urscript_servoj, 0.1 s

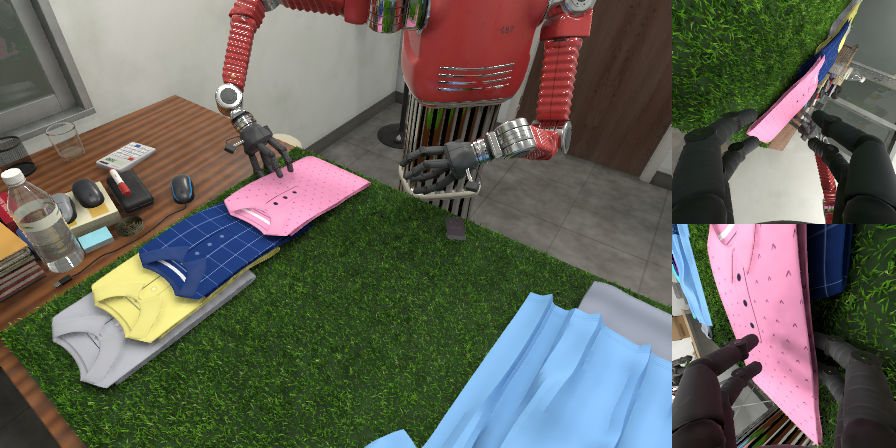R joints 83 123 -122 103 -24 43 -112, 220 -551 39, 57 48 -67, -51 -43 -74, 55, tips 18 -36 147, 18 35 147, -18 37 146, -18 -35 147. L joints 31 -2 -45 99 -116 73 -21, 373 -230 112, -17 -87 -46, 30 -49 82, 60, tips 18 38 147, 18 -38 147, -18 -38 147, -18 38 147. Torso joints 394. Camera 1157 -512 692, -74 9 -67, 13 99 0
servoj([1.4414, 2.1432, -2.1341, 1.8053, -0.4189, 0.7573, -1.9574]) # right
rq_move(144) # right
set_thumb([0.018, -0.036, 0.147]) # right
set_index([0.018, 0.035, 0.147]) # right
set_middle([-0.018, 0.037, 0.146]) # right
set_ring([-0.018, -0.035, 0.147]) # right
servoj([0.5423, -0.0404, -0.7855, 1.7200, -2.0309, 1.2732, -0.3739]) # left
rq_move(134) # left
set_thumb([0.018, 0.038, 0.147]) # left
set_index([0.018, -0.038, 0.147]) # left
set_middle([-0.018, -0.038, 0.147]) # left
set_ring([-0.018, 0.038, 0.147]) # left
set_torso([0.394])

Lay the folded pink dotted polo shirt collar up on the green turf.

set_thumb([0.018, -0.035, 0.147]) # right
set_index([0.018, 0.036, 0.147]) # right
set_middle([-0.018, 0.037, 0.147]) # right
rq_move(132) # left
